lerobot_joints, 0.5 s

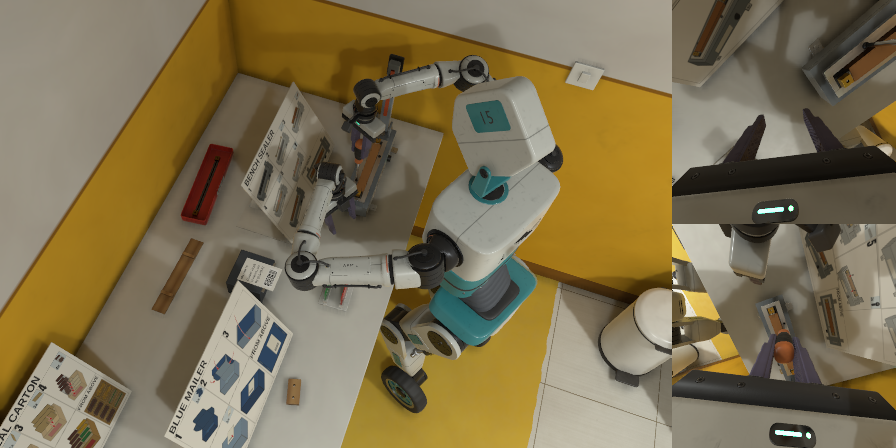R joints 112 3 -101 71 114 -89 155, 481 28 231, 0 0 -100, 100 0 0, 29. L joints 74 47 -77 109 -90 93 57, 395 176 76, -15 -11 -98, -7 -99 12, 70. Torso joints 330. Base. Camera -258 925 1788, 33 -37 -87, -69 -72 4
{"right_j1.pos": 112.1, "right_j2.pos": 3.0, "right_j3.pos": -100.7, "right_j4.pos": 70.8, "right_j5.pos": 114.0, "right_j6.pos": -88.7, "right_j7.pos": 155.3, "right_grip.pos": 22, "left_j1.pos": 73.5, "left_j2.pos": 46.9, "left_j3.pos": -77.5, "left_j4.pos": 108.8, "left_j5.pos": -89.9, "left_j6.pos": 92.7, "left_j7.pos": 56.6, "left_grip.pos": 55, "t1.pos": 329.6, "forward.pos": 0.0, "left.pos": 0.0, "turn_left.pos": 0.0}

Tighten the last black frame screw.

{"right_j1.pos": 108.6, "right_j2.pos": 3.3, "right_j3.pos": -94.8, "right_j4.pos": 70.4, "right_j5.pos": 108.7, "right_j6.pos": -92.8, "right_j7.pos": 100.5, "right_grip.pos": 0, "left_j1.pos": 73.6, "left_j2.pos": 46.9, "left_j3.pos": -77.4, "left_j4.pos": 108.8, "left_j5.pos": -89.9, "left_j6.pos": 92.7, "left_j7.pos": 56.7, "left_grip.pos": 55, "t1.pos": 329.3, "forward.pos": 0.0, "left.pos": 0.0, "turn_left.pos": 0.0}
